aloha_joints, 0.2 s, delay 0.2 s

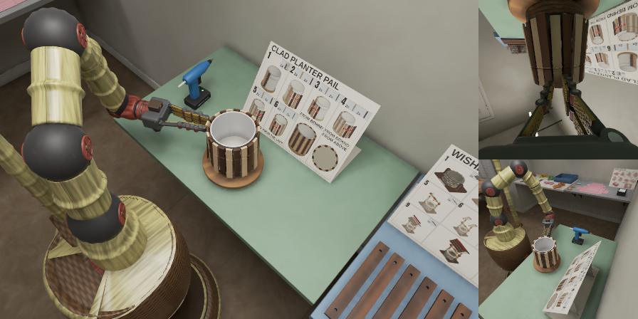R joints -50 9 45 107 -69 96 163, 428 75 187, 47 -88 -2, 88 47 1, 20. Torso joints 122. Base. Camera 23 -472 1001, 40 38 -83, 69 -72 0
[-0.873, 0.153, 0.788, 1.870, -1.201, 1.673, 2.849, 0.15, 0.122, 0.000, 0.000, 0.000]

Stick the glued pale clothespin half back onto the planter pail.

[-0.876, 0.154, 0.787, 1.869, -1.199, 1.674, 2.849, 0.25, 0.122, 0.000, 0.000, 0.000]
